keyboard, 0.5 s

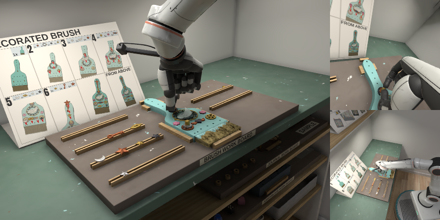R 11 352 805, 1 100 4, 25 -4 97, 0, tips 25 52 154, 26 80 157, 9 64 89, -14 61 80, -31 59 72. Base. Camera 1205, -2 41 91, 100 4 0

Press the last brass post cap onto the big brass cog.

> d23 r20 w24 k1 e6 l1 z6 thumb 0 -4 0 index -1 5 0 middle 0 -1 9 ring 0 -3 7 little 0 -3 6
